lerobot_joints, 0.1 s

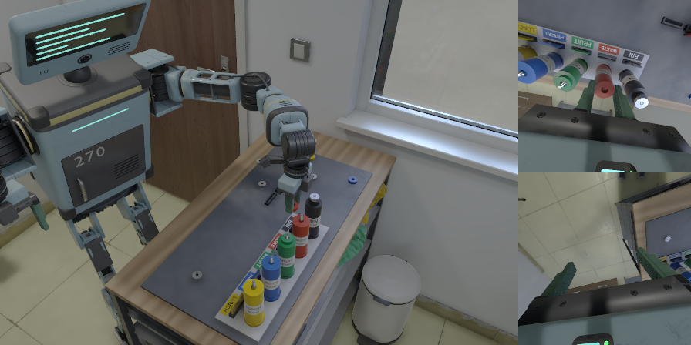R joints 125 68 -80 117 -72 108 -137, 375 -333 358, 9 1 -100, -17 99 -1, 110. L joints 110 33 -93 63 95 -92 45, 602 284 207, -1 -1 -100, -26 96 -1, 32. Torso joints 489. Base. Camera 1141 -373 1025, -55 54 -64, 70 72 0
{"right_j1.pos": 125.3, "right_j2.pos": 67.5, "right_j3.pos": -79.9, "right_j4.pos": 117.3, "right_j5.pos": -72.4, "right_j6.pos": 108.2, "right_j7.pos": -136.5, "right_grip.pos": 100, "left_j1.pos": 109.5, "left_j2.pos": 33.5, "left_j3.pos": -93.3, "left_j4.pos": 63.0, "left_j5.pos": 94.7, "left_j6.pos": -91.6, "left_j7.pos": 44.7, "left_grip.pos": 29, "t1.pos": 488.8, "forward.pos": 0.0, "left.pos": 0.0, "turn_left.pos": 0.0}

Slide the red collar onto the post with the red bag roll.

{"right_j1.pos": 125.3, "right_j2.pos": 67.5, "right_j3.pos": -79.9, "right_j4.pos": 117.4, "right_j5.pos": -72.4, "right_j6.pos": 108.2, "right_j7.pos": -136.5, "right_grip.pos": 100, "left_j1.pos": 108.9, "left_j2.pos": 29.1, "left_j3.pos": -93.0, "left_j4.pos": 52.6, "left_j5.pos": 93.7, "left_j6.pos": -91.7, "left_j7.pos": 38.7, "left_grip.pos": 24, "t1.pos": 489.0, "forward.pos": 0.0, "left.pos": 0.0, "turn_left.pos": 0.0}
